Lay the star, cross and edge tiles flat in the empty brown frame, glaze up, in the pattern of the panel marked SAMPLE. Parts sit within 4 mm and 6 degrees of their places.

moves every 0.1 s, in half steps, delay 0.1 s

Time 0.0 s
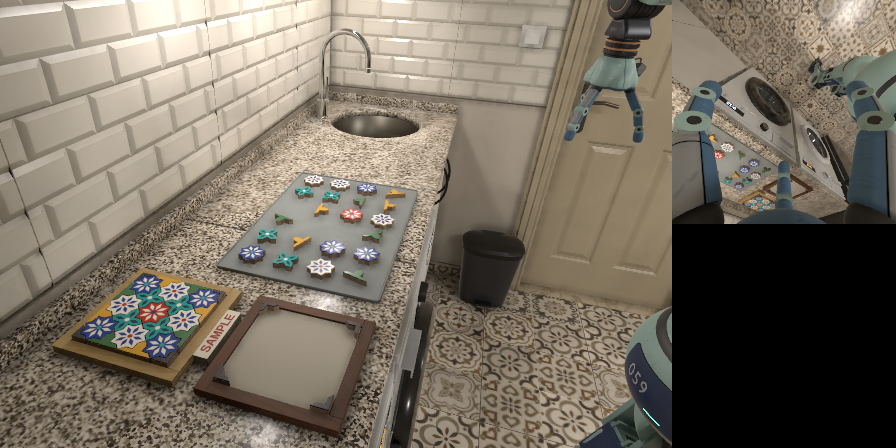C530 R640573486500600500500500400142t500418647i571541647m429541647e652487404

hold
B501499500
B502496500
B505491500
B508486500
B510482500
B512478500
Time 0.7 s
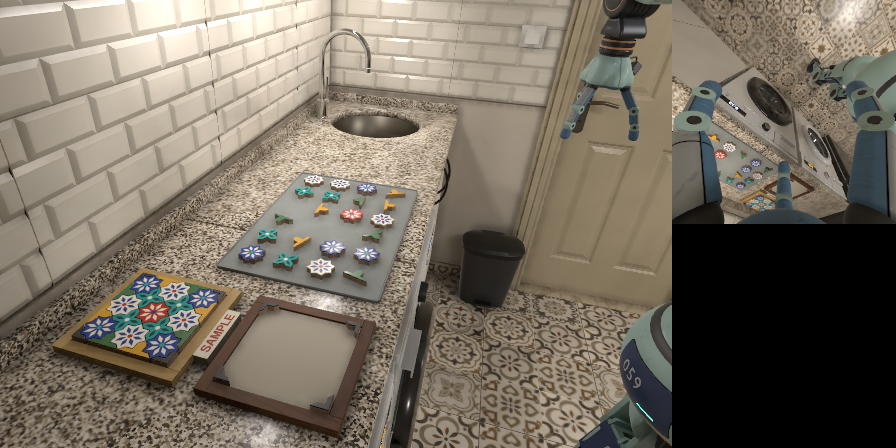C530 R638573489499600501500501400142t500418647i571541647m429541647e650487407

B514475500
B516472500
B518469500
B519467500
B520465500
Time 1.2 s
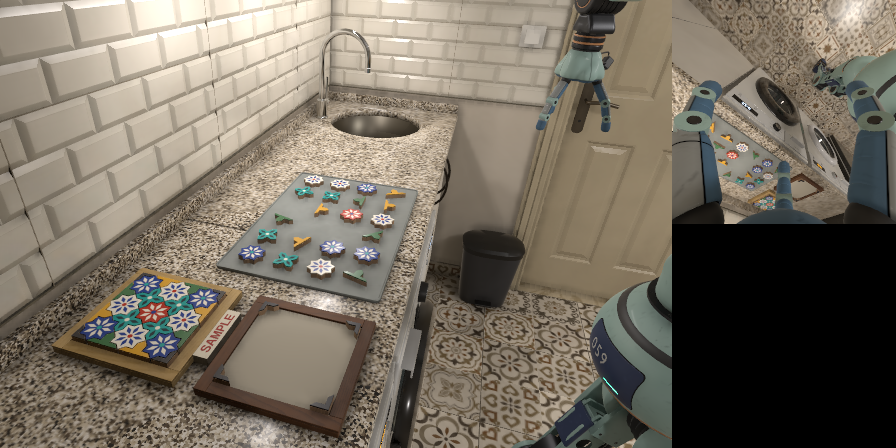C530 R630573504499600501500501400142t500418647i571541647m429541647e642487421

B521463500
B522462500
B522462500
B522462500
B521463499
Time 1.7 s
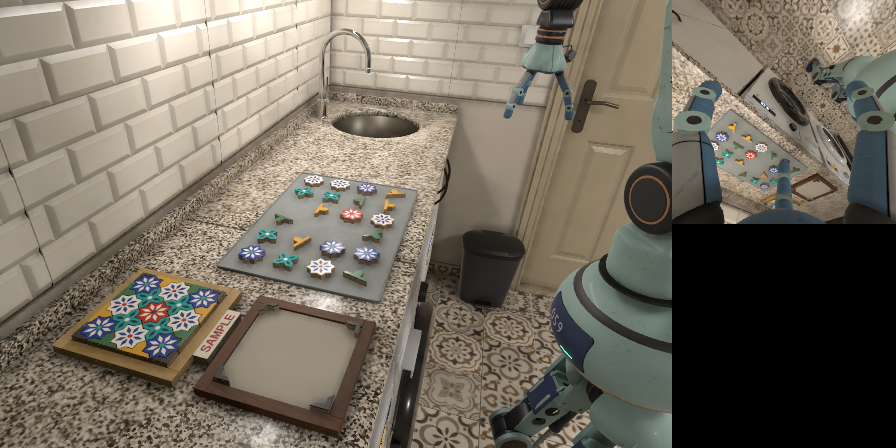C530 R619573524499600500500500400142t500418647i571541647m429541647e630487441

B520464499
B519467500
B518469500
B517471500
B515474500
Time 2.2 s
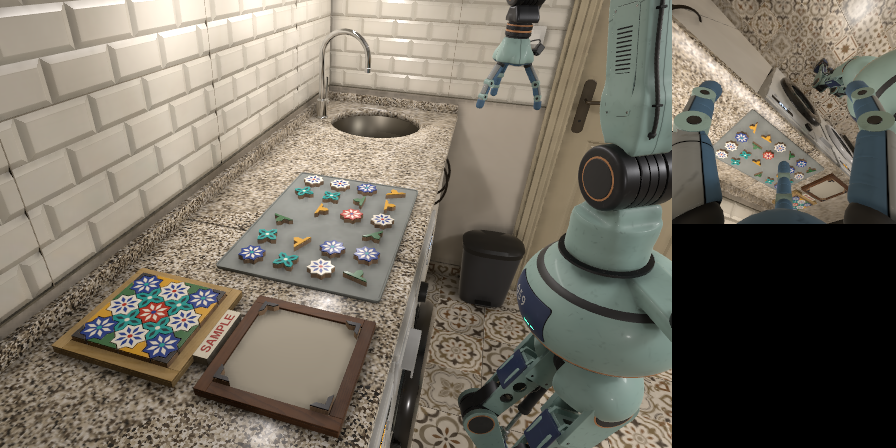C530 R608573543500600500500500400142t500418647i571541647m429541647e620487460

B513477500
B510482500
B508486500
B505490500
B503494500
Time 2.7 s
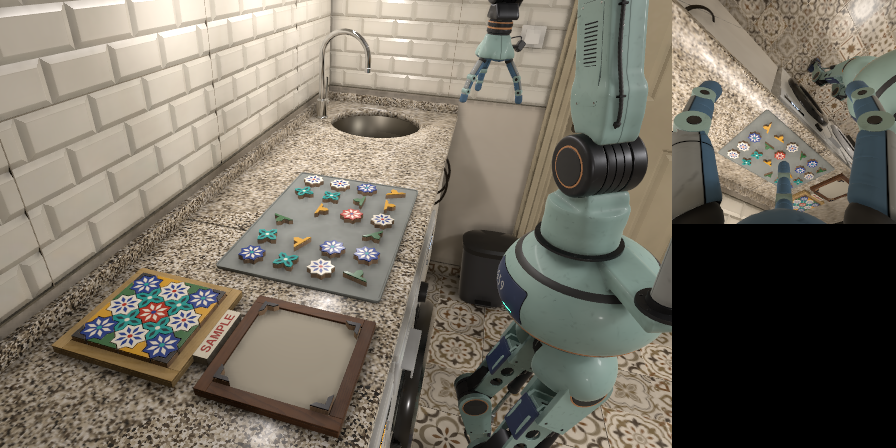C530 R601574554500600500500500400142t500418647i571541647m429541647e613487472

hold
hold
hold
hold
hold
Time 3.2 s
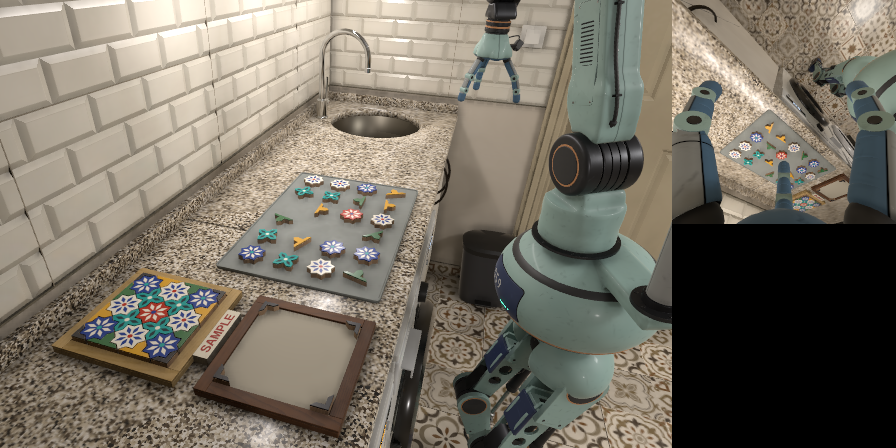C530 R601573555500600500500500400142t500418647i571541647m429541647e612487473

R477514497500508500500t500504500i496498500m504498500
R453528491500516500500t500512500i490494500m510494500
R428542484500520500500i490494500m510494500
R413552482500524500500t500510499i491495499m509495499
R406556481500524500500t500506500i491495500m509495500
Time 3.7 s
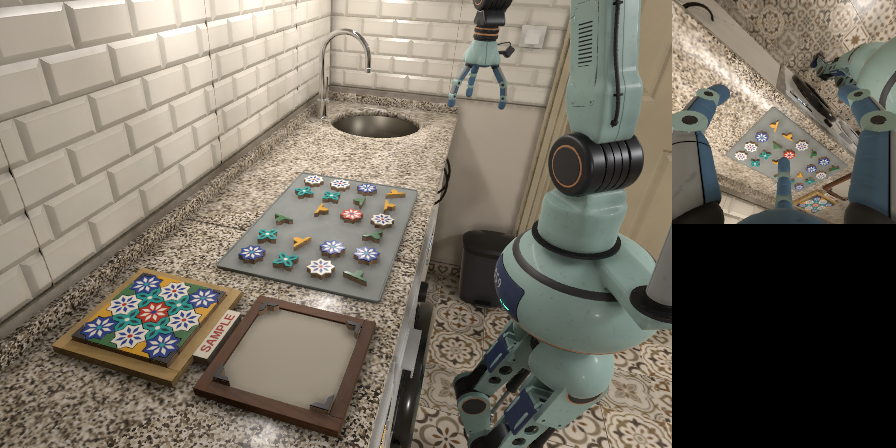C530 R592579554500600500490500400127t500428647i562536647m438536647e610487474

R404556480501524502500t500505500i490495500m510495500
R404556480501526502500t500505500i490494500m510494500
R406556481501526502500t500507500i490494500m510494500
R404556482501524502500t500508500i490494500m510494500
R406556481501524502500t500508500i490494500m510494500
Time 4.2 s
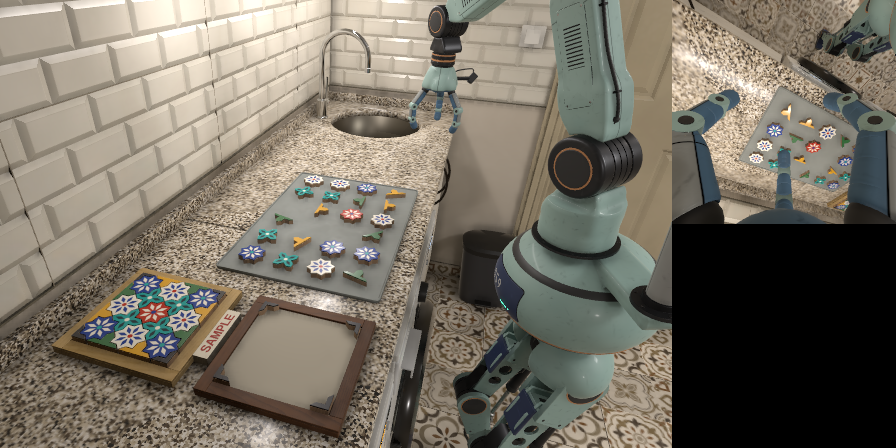C530 R566594549500600501467501406099t500438647i548528647m452528647e600491480

R406556479500524500500t500508500i490494500m510494500
R404556480499524503500t500509500i496498500m504498500
R406556481499524503500t500509500i496497500m505497500
R407554480501524502500t500511500i497498500
R404556480501526502500t500503500i494497499m505497499
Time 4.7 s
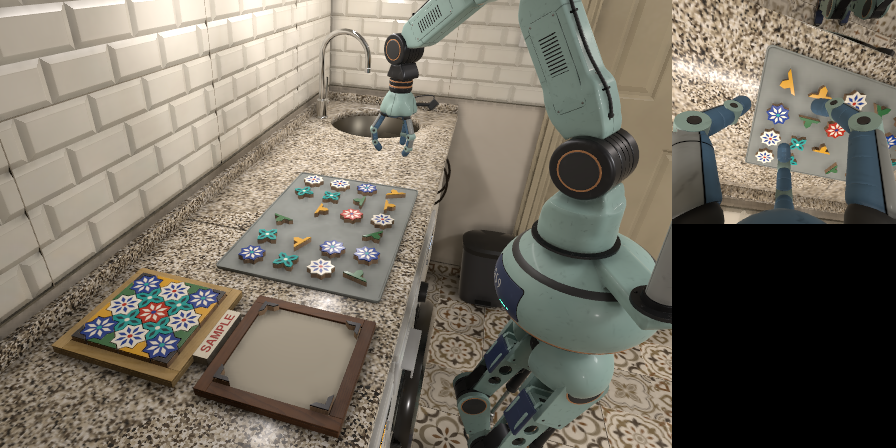C530 R541609544500600500447501415073t500452647i537521647m463521647e586499487

R407556480501526502500t500512498i481490495m518490495
R407556480501524502500t500504499i496498499m504498499
R408554482499524503500t500514497i488493496m512493496
R414552483499524503500t500498501i509505502m491505502
R425544486501524502500t500497501
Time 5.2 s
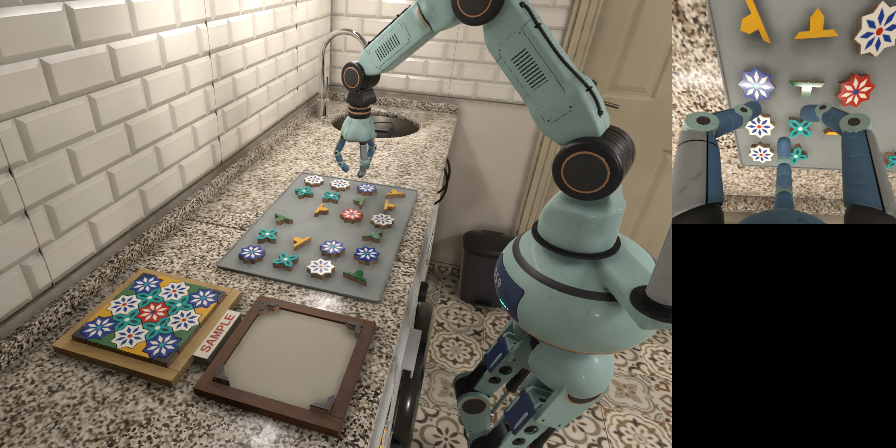C530 R515624539501600500429501430047t500464645i525515644m475515644e568512491

R444534487501520502500
R463524492501516502500
R482516497
R495510499
hold
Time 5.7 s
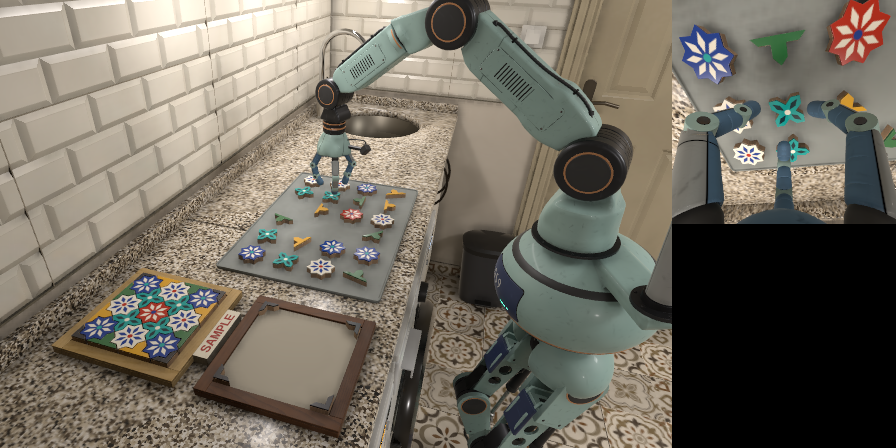C530 R501633536500600501418501443061t500461646i533519646m467519646e559522492

hold
hold
hold
hold
R501516502
R501532502
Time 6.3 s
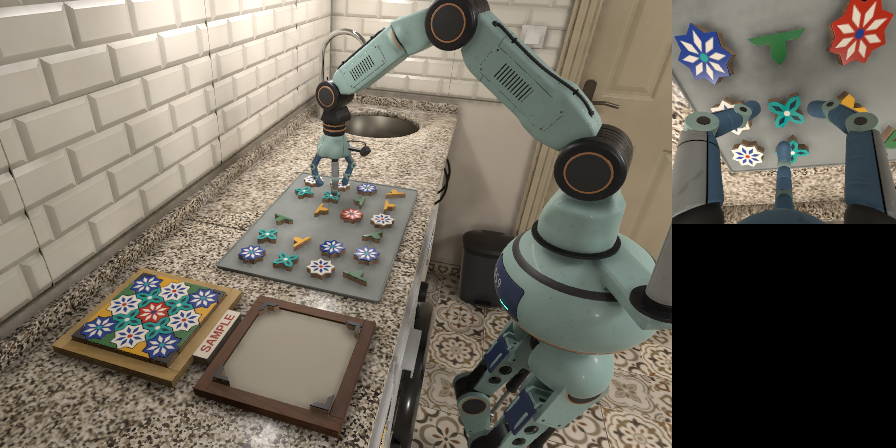C530 R501633536500600501418500443061t500461646i533519646m467519646e559522492

R501538502
R500530500
R500518500
hold
hold
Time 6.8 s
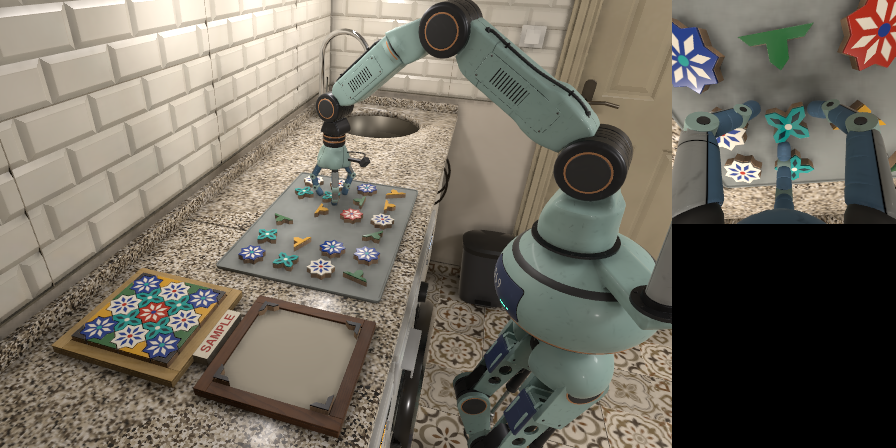C530 R502641536500600501418500443061t500461646i533519646m467519646e557526494

hold
Rt500511500i490494500m510494500
hold
Rt500511500i490494500m510494500
Rt500501499i498499499m502499499
Rt500504498i494496497m506496497
Rt500508497i490494496m510494496
R500496500t500509497i489493496m511493496
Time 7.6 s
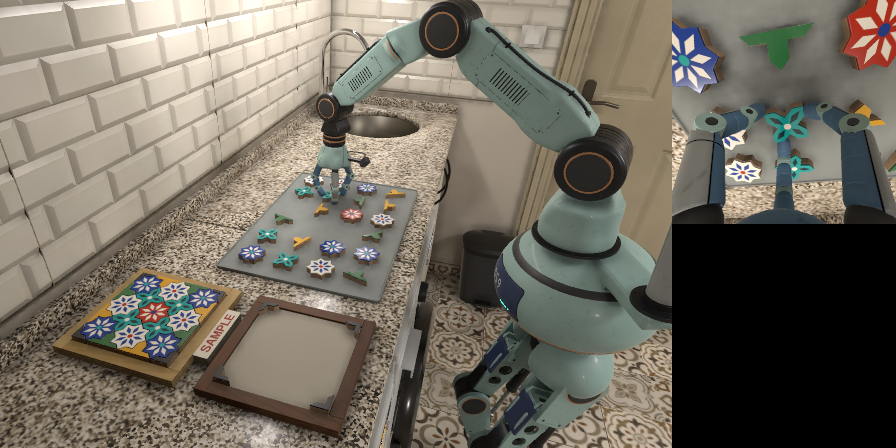C530 R502641536500600501418500443049t500468647i528516647m472516647e557526494

R500480500m511494496
R500464496500502500500
R496458474500508500500
R493462448499512498500
R488468421500516500500
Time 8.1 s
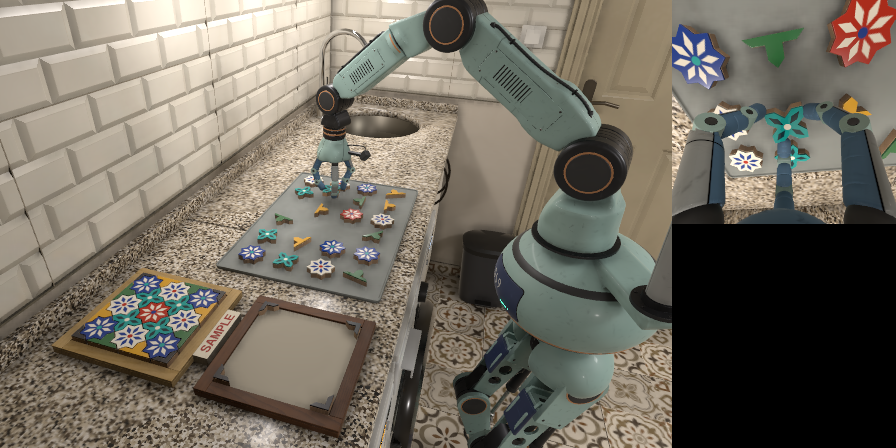C530 R501635534500600501417500445048t500468646i528516646m473516646e559522492

R485478404500518500500
R484484394500520500500
R485490391500520500500
R486494393498520501500
R485496395497520499500
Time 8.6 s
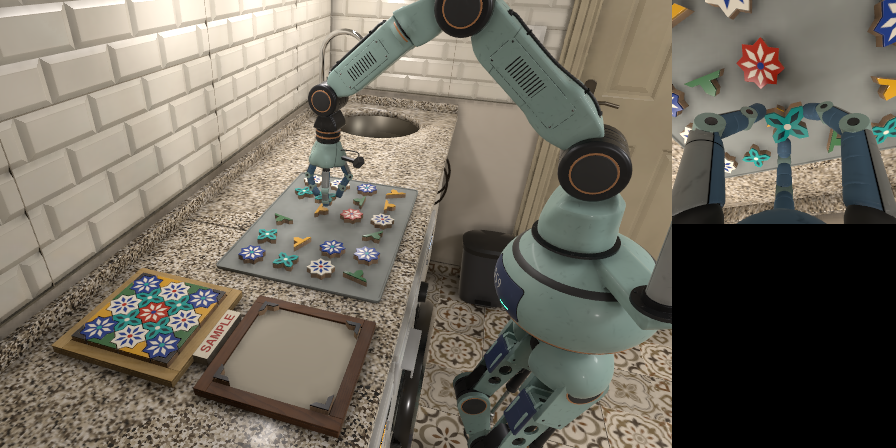C530 R497629509500600502409501459048t500468646i528516646m473516646e559514478

R483496392497520499500
R484496394500520500500m510493496
R484498394500520500500
R486500393498518501500
R486500393498518501500
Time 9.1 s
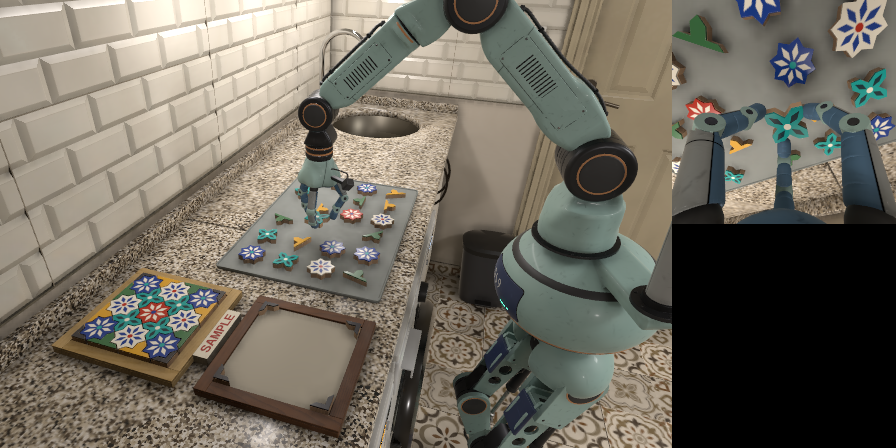C530 R493628480500600501403501477048t500468646i528516646m473516646e558511464

R485500395500520500500
R483500392500520500500
R484500394498520501500
R485502391497520499500
R485504395497520499500
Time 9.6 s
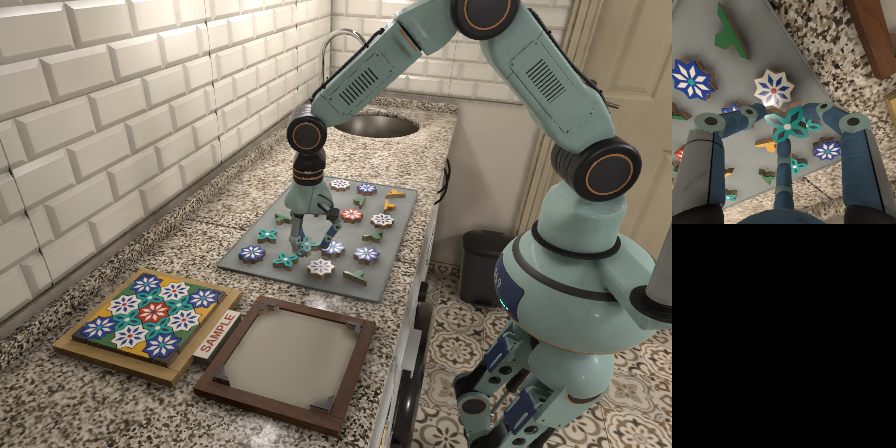C530 R488628451500600501400500496048t500468646i528516646m473516646e556512450

R487504394500520500500
R486504393500518500500
R486506393498518501500m509493497
R484506394498520501500
R485508404498520501500
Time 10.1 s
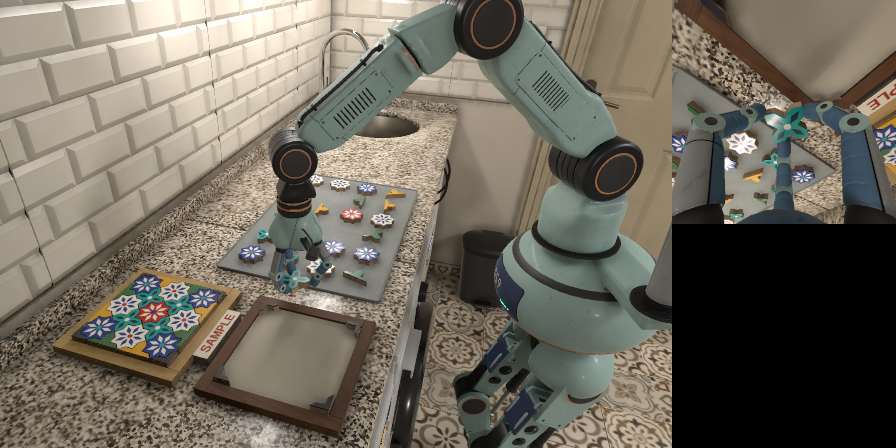C530 R484629422501600501401501514048t500468646i528516646m472516646e553517437

R488512417498518501500
R491510433500516500500
R494508455500512500500
R497508479498506501500
R499508494
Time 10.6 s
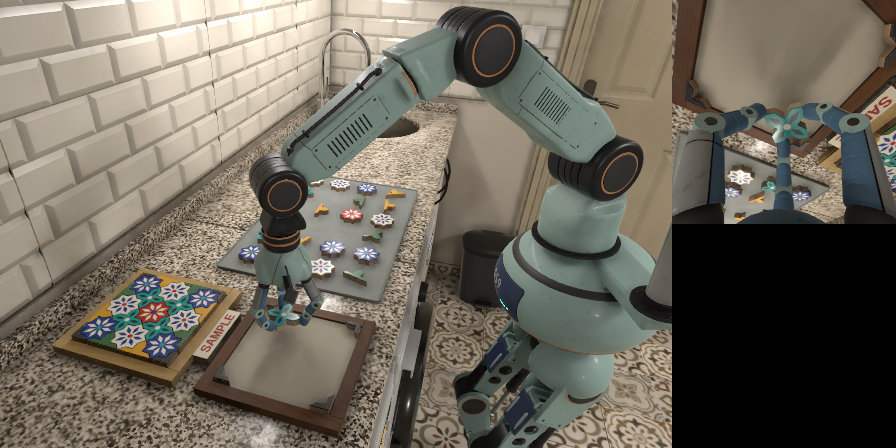C530 R481632401501600501404501529048t500468646i527516646m472516646e550524426

R500506500
hold
hold
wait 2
R500502500
R499506498
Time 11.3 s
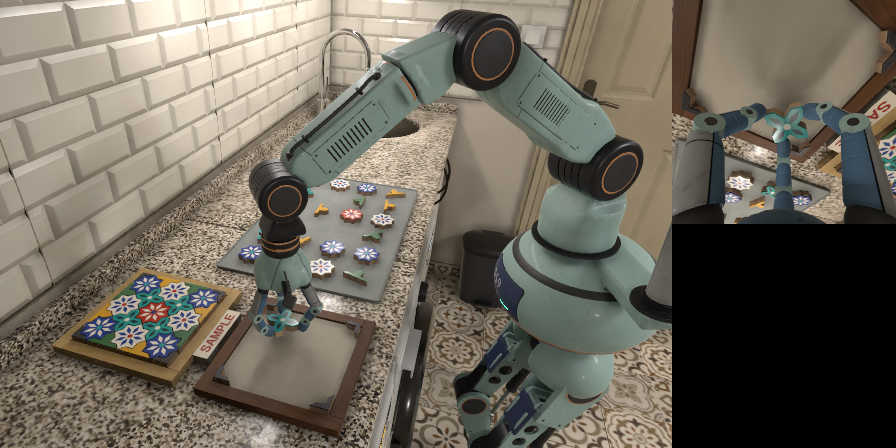C530 R481633400501600500405501530048t500468646i527516646m472516646e550525426

R498510497
R498510497
R499510498
R500510500
R501510502
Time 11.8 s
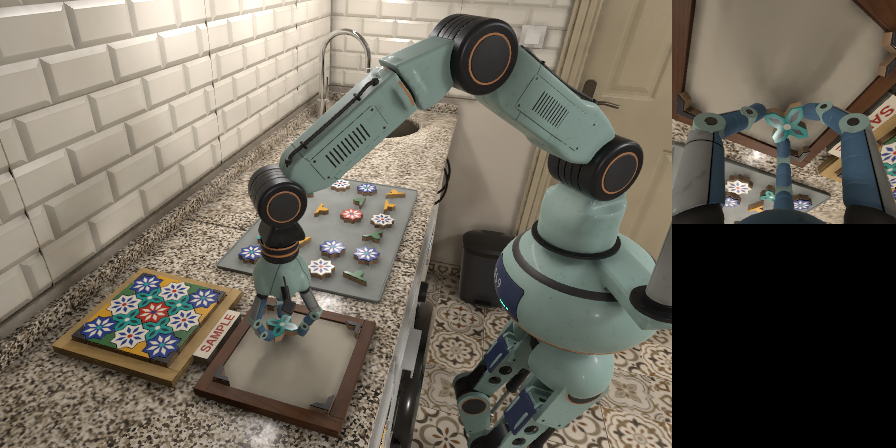C530 R481636400501600500405501530048t500468646i527516646m472516646e549527425

R501510502
R500512500
R500512500
R500510500
R500506500
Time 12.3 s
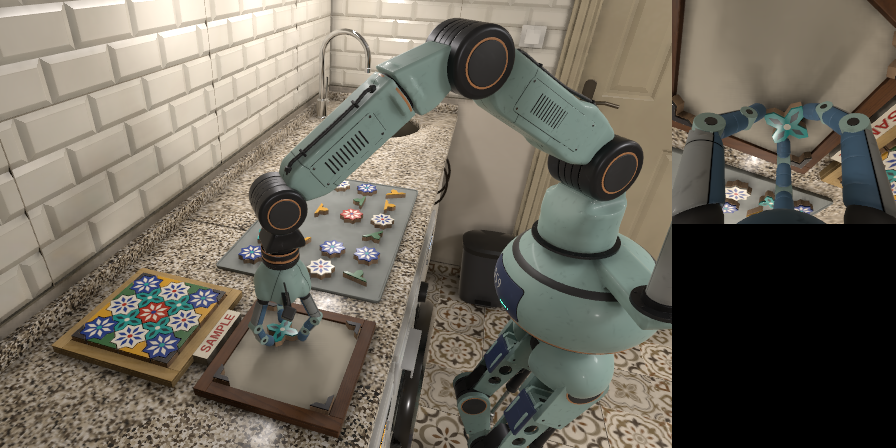C530 R481639400501600500405501530048t500468646i527516646m472516646e548528425

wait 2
Rt500505498i495496498m505496498
Rt500501500i499500500m501500500
Rt500498500i502501500m498501500
Rt500497500i503501500m498501500
Ri502501500m498501500
hold
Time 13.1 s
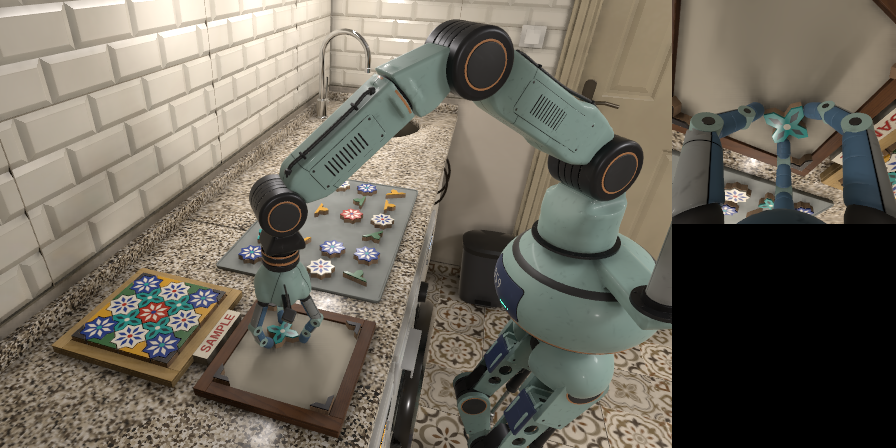C530 R481639400501600500405501530054t500465646i530517646m470517646e548528425

Ri501501500
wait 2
R500478500t500497500i503502500m497502500
R500460504
R501468525t500497500
R501486553
R499494582500502500500
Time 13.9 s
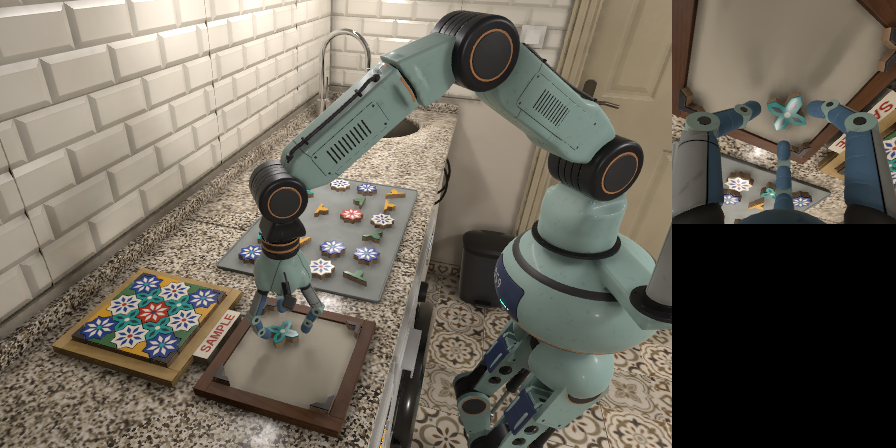C530 R481634402500600500405500530061t500462646i533519647m467519646e549525427

R498492603500504500500
R499492612500504500500
R500494614502504499500
R500496611502504499500
R500496611
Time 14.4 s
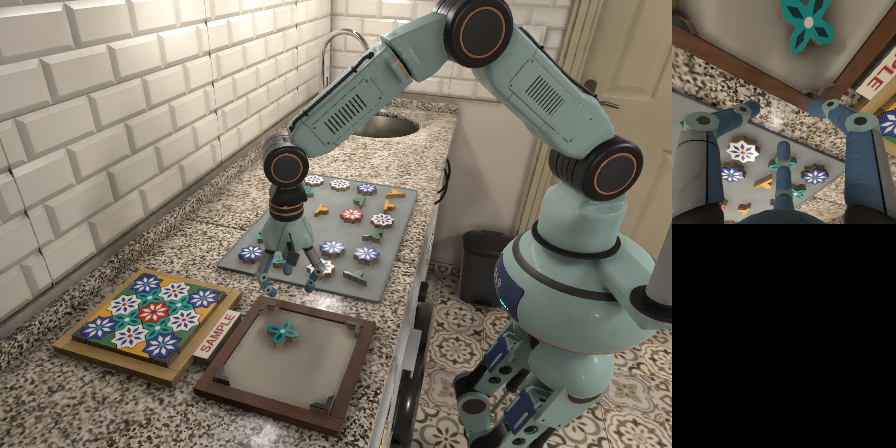C530 R481632429500600500406500533062t500461646i533520647m466519646e550519440

R500496611500502500500
R501498608500504500500
R500498611
R500498611502504499500
R500500614
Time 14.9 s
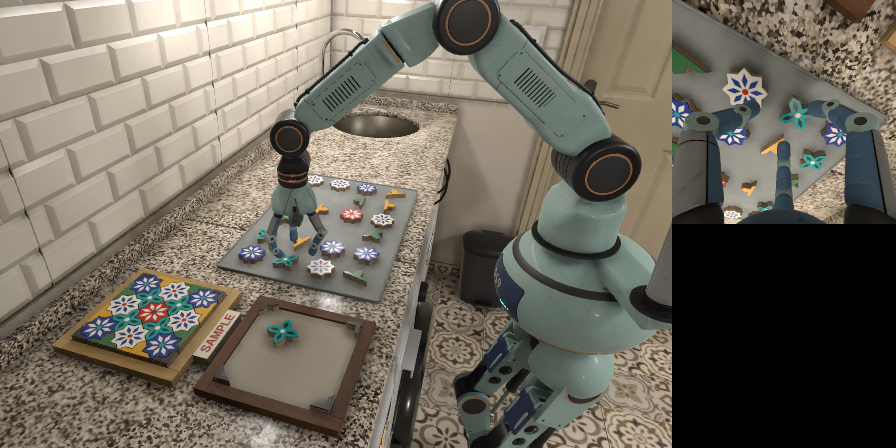C530 R481631459500600499406501535062t500461646i533520647m466519646e551517455

R500500611503504501500
R500502611
R499502609500502500500
R500502611500504500500
R501502613
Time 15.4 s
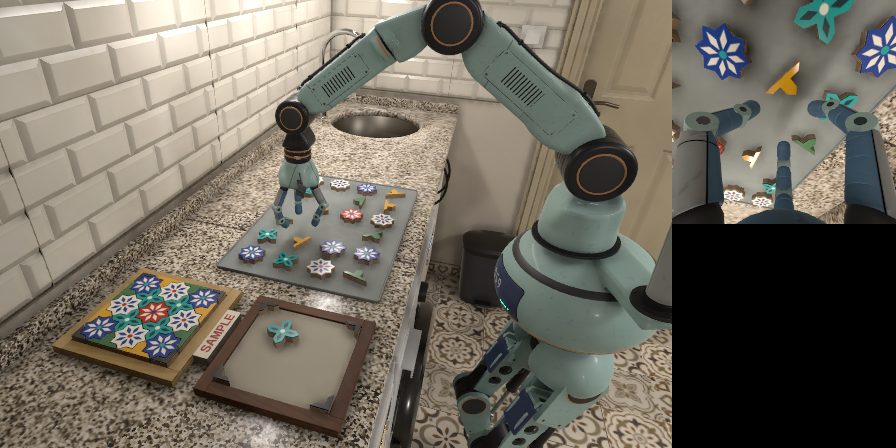C530 R482631489500600500408501538062t500461646i533520647m466519646e551521469

R499504609502504499500
R500506611
R499506609500504500500
R500506611501504502500
R501508601
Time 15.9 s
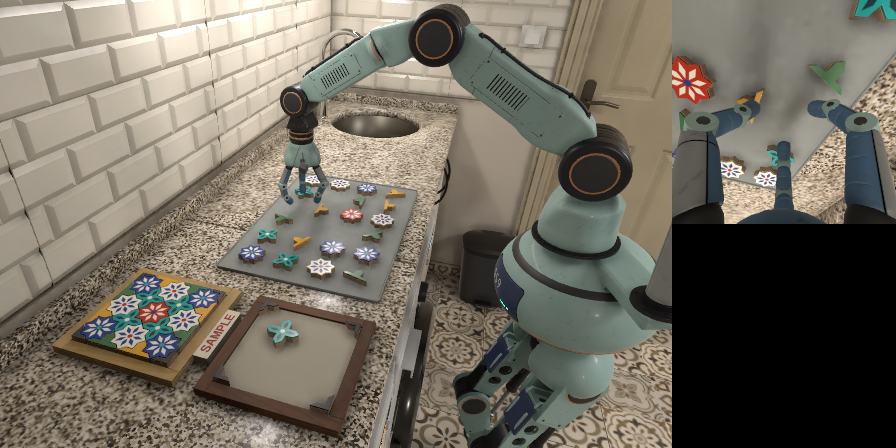C530 R482632519501600499409501541062t500461646i533520647m466519646e550529485

R501508588503502501500
R499508566502504499500
R500508547
R500508523
R502508508
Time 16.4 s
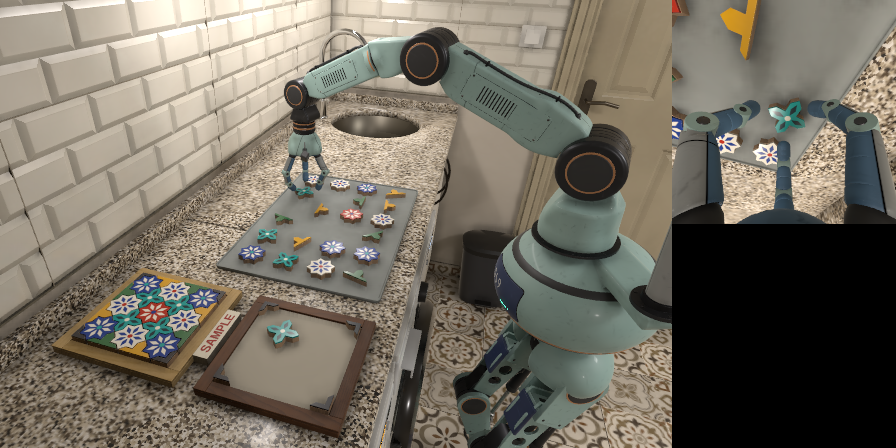C530 R482634540501600500410501544062t500461646i533520647m466519646e549541496

R500504500
hold
hold
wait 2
R499508498
R498518497
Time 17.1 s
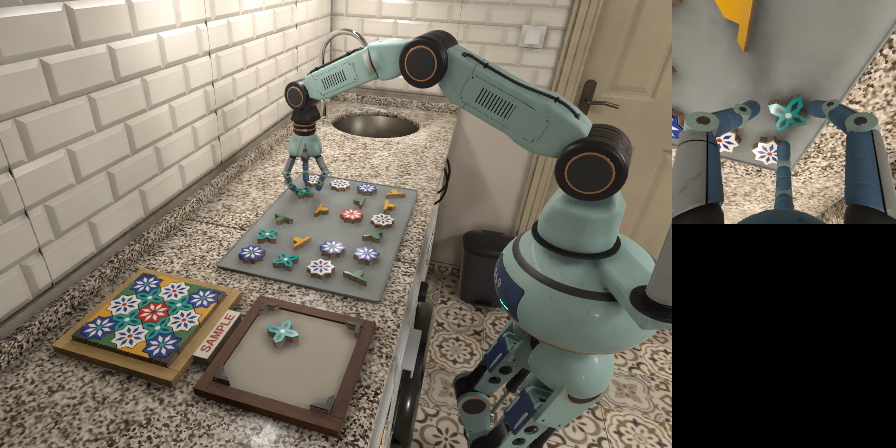C530 R482635541501600500410501544062t500461646i533520647m466519646e549541496

R498526497500498500500
R499528498
R500518500
R500506500
hold
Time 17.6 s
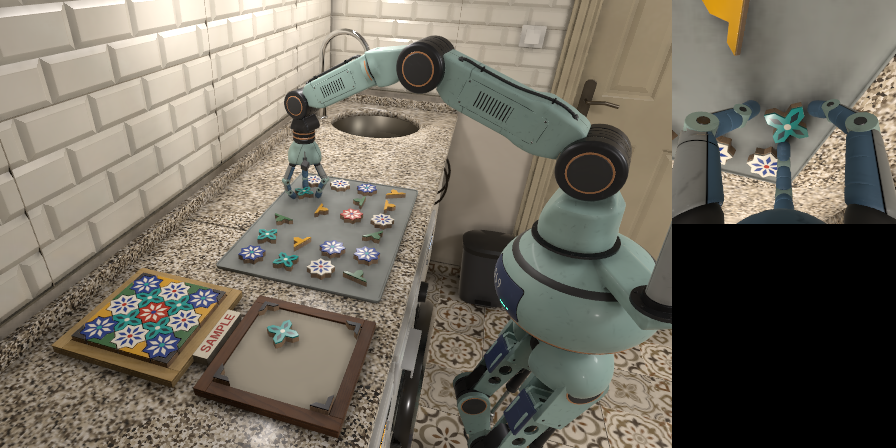C530 R482641541501600500410501543062t500461646i533520647m466519646e548544497

hold
Rt500505500i495497500m505497500
Rt500511500i490494500m510494500
Rt500512500i490494500m510494500
Rt500511500i491494500m510495500
Rt500502499i496498498m504498498
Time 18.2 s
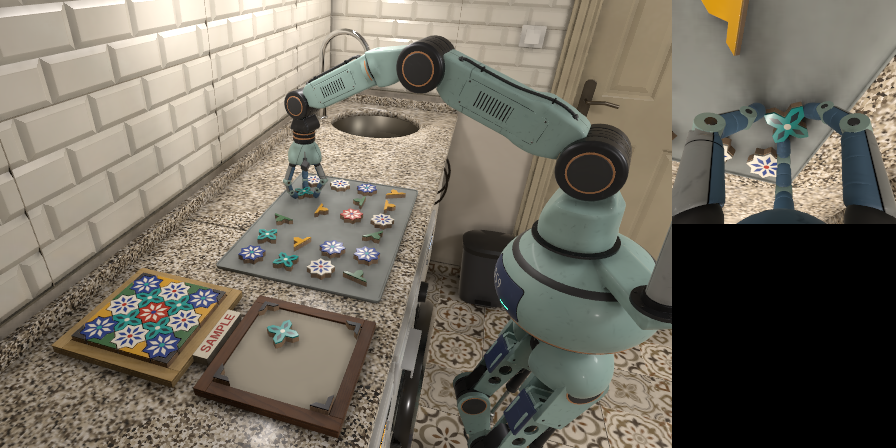C530 R482641541501600500410501543049t500468647i528517647m472516647e548544497

Rt500505497i492495496m508495496
R500498500t500507496i489493494m511493494
R500480500t500508497i489493496m511494496
R500464496
R502462476i490494497m510495497
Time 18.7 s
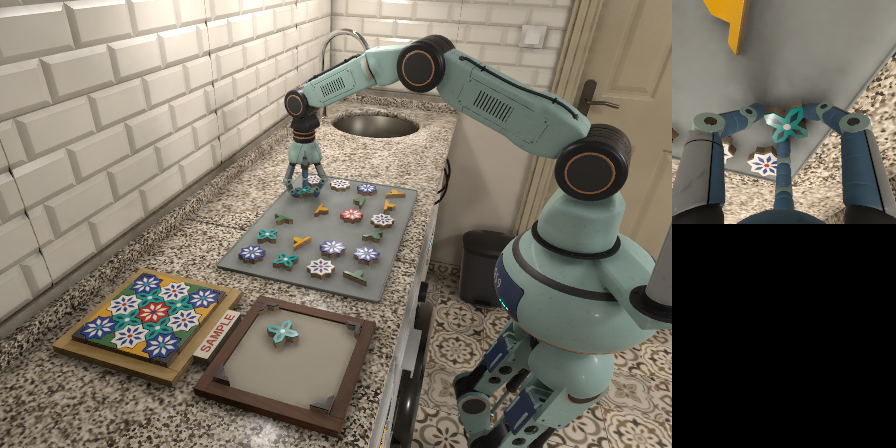C530 R482639541501600500410501543048t500468646i527516646m473515646e548543496

R506468450500498500500
R508474423500496500500
R509480402
R511488396500498500500
R511492396
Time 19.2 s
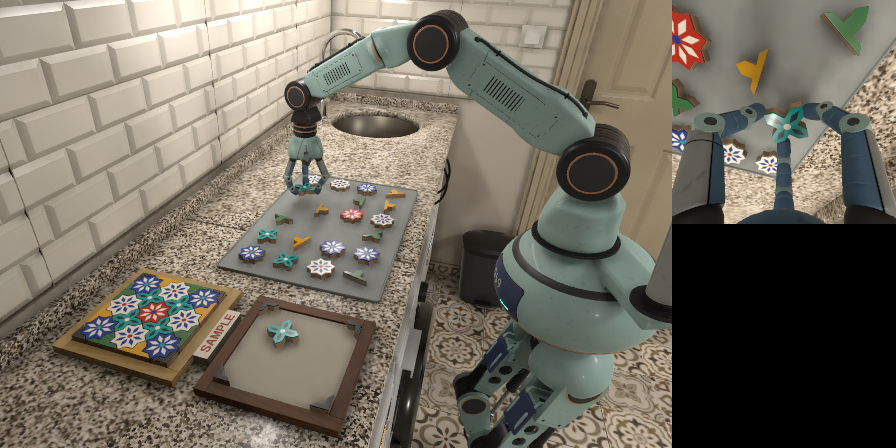C530 R483631525500600501409500541048t500468646i528516646m473516646e551530487

R510494394497496499500
R511494392
R512496393499498498500
R511496396500498500500m509494497
R511498396500496500500
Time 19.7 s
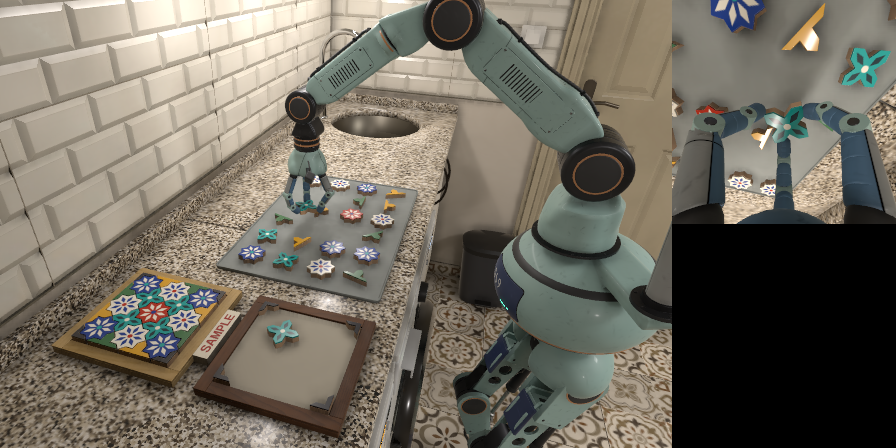C530 R486630496501600501408500539048t500468646i528516646m473516646e553518472

R511498396
R512500393497498499500
R510498394497496499500
R512500393
R511500396500498500500
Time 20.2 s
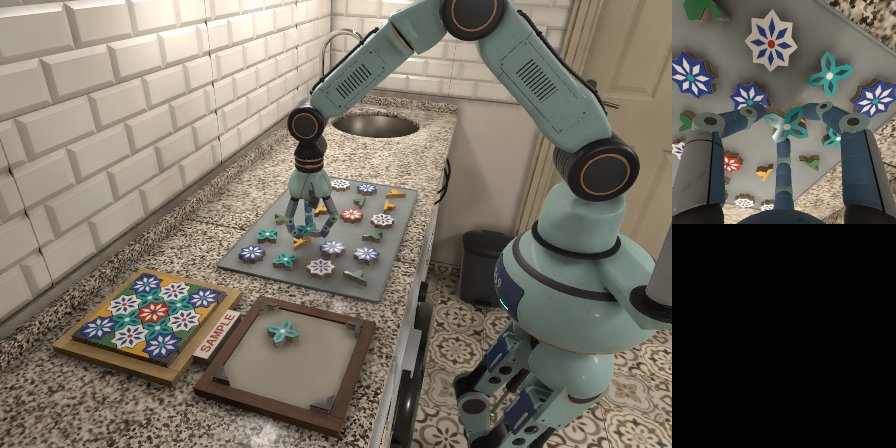C530 R489629468501600500407500536048t500468646i527516646m473515646e556513459

R510500394500498500500
R511502396500496500500
R511502396
R512502393498498501500
R511504396497498499500
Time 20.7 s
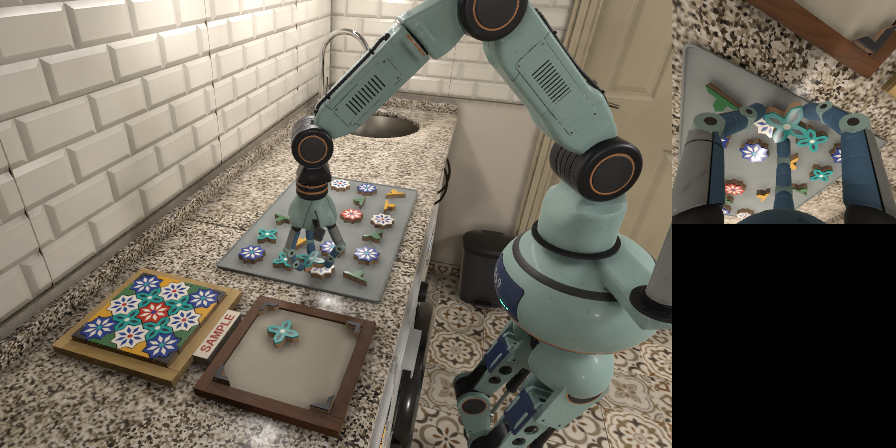C530 R492630439500600501406500534048t500468646i527516646m473515646e557511445

R511506396497496499500
R512506393
R513506395500498500500
R512508402500498500500
R509510416498496501500
